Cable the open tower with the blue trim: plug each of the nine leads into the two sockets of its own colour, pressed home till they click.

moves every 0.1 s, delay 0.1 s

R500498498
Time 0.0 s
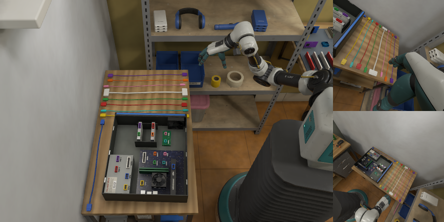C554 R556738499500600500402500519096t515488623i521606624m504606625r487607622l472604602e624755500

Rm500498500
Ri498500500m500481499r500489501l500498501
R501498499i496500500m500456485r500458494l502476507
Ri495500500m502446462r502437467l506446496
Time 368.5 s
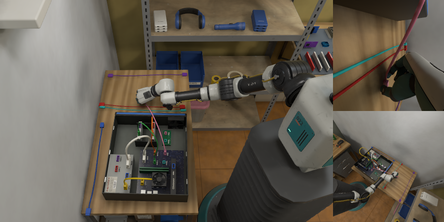C554 R468801496478578558410507456009t515530625i516564626m507544574r490540566l478539560e572735457

hold
Ri499499500
Rt500506500i500495500
Ri501494500
Rt500506500i501493500
Rt500506500i501493500
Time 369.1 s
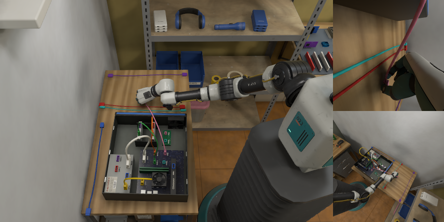C554 R468801496478578558410507456004t515534625i515561626m507544574r490540566l478539560e572735457

Rt500506500i501493500
Rt500502499i501496499
Rt501507497i502492497m500500499r500500499l500500499
Rt501512495i502488495m500500497r500500497l501500497
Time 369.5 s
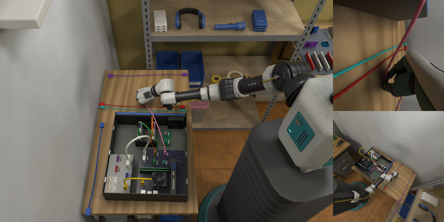C554 R468801496478578558410507456000t515537626i516557627m506544574r490540566l478539560e572735457

Ri501493496
Rt502512496i501496497m500500497r500500497l501501497
Rt502510497i501496497m500500497r500500497
Rt502507498i501494498m500500497r500500497l500500498
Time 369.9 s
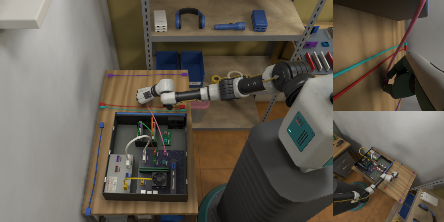C554 R468801496478578558410507456000t515537624i516556626m507544571r490540563l479539556e572735457

Rt501508498i501492498m500500497l500500498
Rt501509497i501491497m500500497r500501498l500500498
Rt501511497i501490497m500500497r500501498l500501498
Rt501510497i501491497m500500497r500501498l500501498
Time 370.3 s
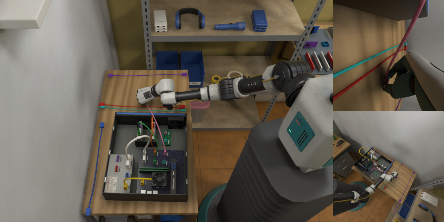C554 R468801496478578558410507456000t515537624i516556626m507544567r490540560l479540554e572735457

Rt501507498i501494498m500501498
R501495499499501501500t502509497i502492497r499501499
R501488498498502501500t502508498i501493498
R502479495496503502500t502507498i501494498m500500501
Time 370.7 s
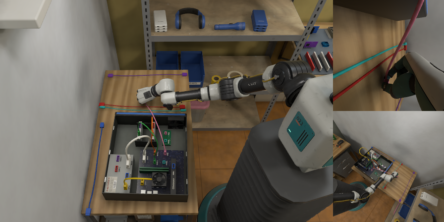C554 R468800496478579558410506457000t515537624i516557626m507545564r490541557l478541552e572735457

R504471491494503503500t501507498r500501501l500500501
R507466486492504502500i501493498
R508462479490506500500m500499501
R510463474489507498500i501492498
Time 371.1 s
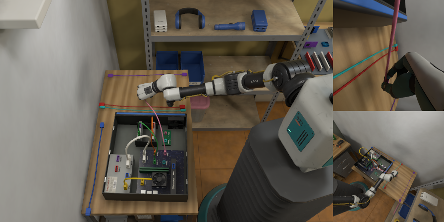C554 R470789492479583551408500461000t516537624i516557626m507545565r490542558l478541553e578733464

R511466471489507497500t501508498i501491497
R513470469489507496500t501510497i501490496m500501499r500500499l501500499
R515473467489507496500t502511496i502489496m500501498r500501498
R518478465488507497500t502513496i502488496m500501498l500501499
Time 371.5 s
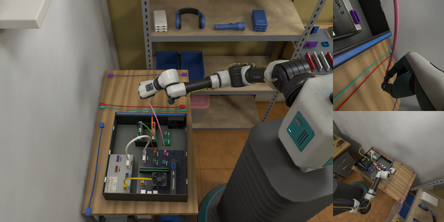C554 R475777480487591540404499471000t515537625i516556626m507545565r490542558l478541552e584728472

R519481464488507497500t501514495i502487495m500500498l500501499
R520484464488507497500i502486495r500500499
R521487464489507497500
R522492464489507497500t502513496
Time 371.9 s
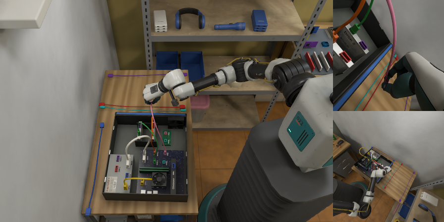C554 R484770465494597525402499481000t515538624i516556626m507545563r490543556l478542551e587724477

R522497462489507498500t502511497i502488496
R522501462490507498500t502510497i502489496
R522503462490508499500t501506498i501494498
R519509465490508499500m500500501r500500501l500499501
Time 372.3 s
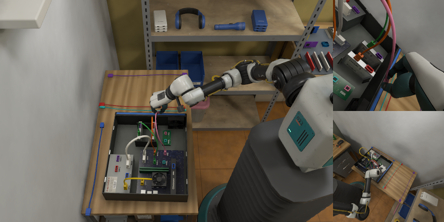C554 R493770449499599511400500491000t516537625i516556626m507545563r490543556l478542551e592727476

R515516471490507499500m500500502
R511518478492505499500r500499502l501499502
R507516485494503500500
R504511490496502500500
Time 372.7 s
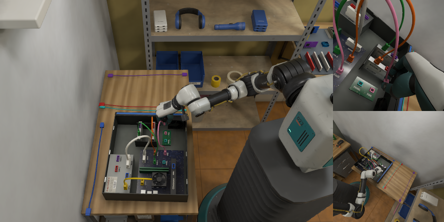C554 R499776438500600498400500500000t516537624i516557626m507545565r490542558l478541553e598736466

hold
hold
Ri501493498m500499501
hold
R500505497501500500500
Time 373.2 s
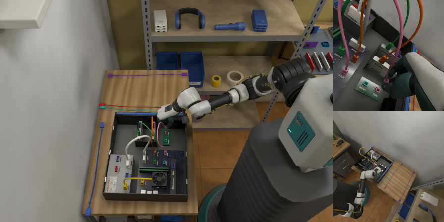C554 R500778437500600496400500502000t516537624i516557626m507544565r490542559l479541553e600738464

R500515495502500500500
R501524492503500500500
R501527491503500500500
R501524493503500500500
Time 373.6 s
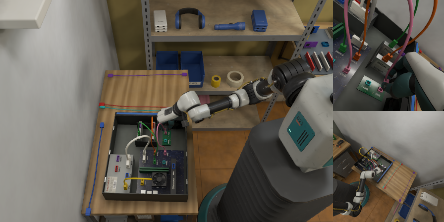C554 R500784435500600498400500502000t516537624i516557626m507544566r490542559l479541553e602743457

R501518496
R500512499
R500508500t501506498m500500501r500500501l500500501
R500504501
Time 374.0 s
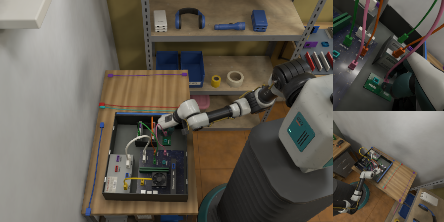C554 R500792434500600501400500502000t516537624i516557626m507544566r490542559l479541553e603746449

R500500503i501494498
R500498504
R500497504
R500497503
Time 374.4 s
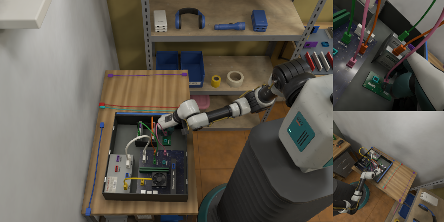C554 R500794435500600501400500502000t516537624i516557626m507544567r490542560l478541554e603746450

R500497503
R501498503
R501498503
R500499503
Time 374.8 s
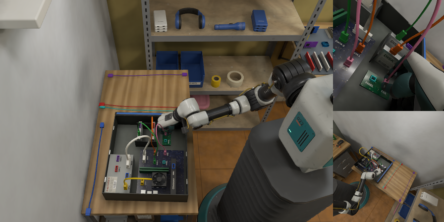C554 R500793437500600500400500502000t516537624i516557626m507544567r490542560l478541554e603745453

R500499502
hold
hold
hold
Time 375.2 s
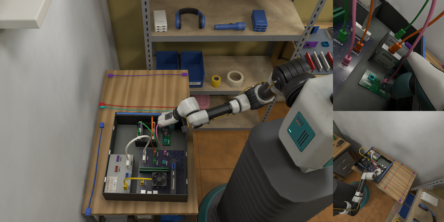C554 R500793438500600500400500502000t516537624i516557626m507544567r490542560l478541554e603744454

Rt499508498i501492498r500500499l500500499
Ri501491497m500501499
R500497499m500501498r500501498l500501498
R500495498
R500493498
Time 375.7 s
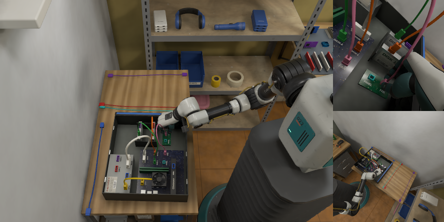C554 R500793438500600500400500502000t516537625i516556626m507545566r490542558l478541553e603744454

R500491498
Rt500509497m500500499r500500499
hold
hold
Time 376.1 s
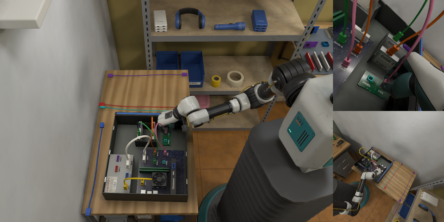C554 R500790437500600501400500502000t515537625i516556626m507545565r490543557l478542552e603744455

hold
hold
R499499503500499501500
R498500506500499502500
R499500506
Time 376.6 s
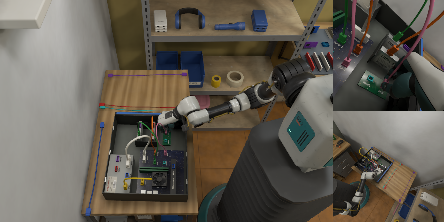C554 R500790438500600501400500501000t515537624i516556626m507545564r490543557l478542552e603744455

R499499502500500501500
R500499499
hold
hold
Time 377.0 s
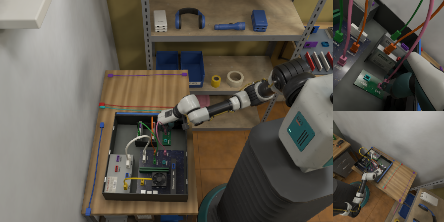C554 R500791439498600500400498501000t515537624i516556626m507545564r490543557l478542552e603743457

hold
R500500499
R500502499
R500503499
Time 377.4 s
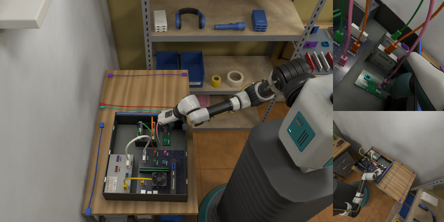C554 R500791439498600500400498501000t515537624i516556626m507545564r490543557l478542552e604743457

R500503500
R500503500
R500504500
R500503501t502510497i502490497
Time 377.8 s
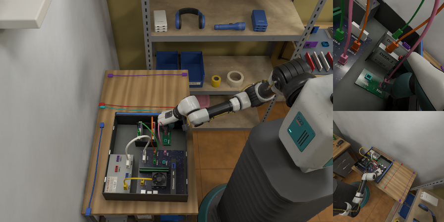C554 R500793439498600500400498501000t515537624i516556626m507545564r490543557l478542552e604743456

R500503502t502512496i502488496m500500499l500500499
R500503503t501513496i502486495r499500499
R500503504t501515495i502485494
Rt501517494i503483493
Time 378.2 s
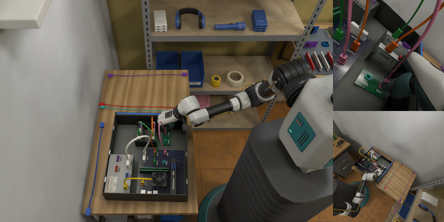C554 R500793440497600500400497501000t516538624i516556626m507545563r490543556l478542551e604743457

R501504502i503482493
Ri503483493
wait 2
Rt500515495i503484494
R502504502t500514495i503485494
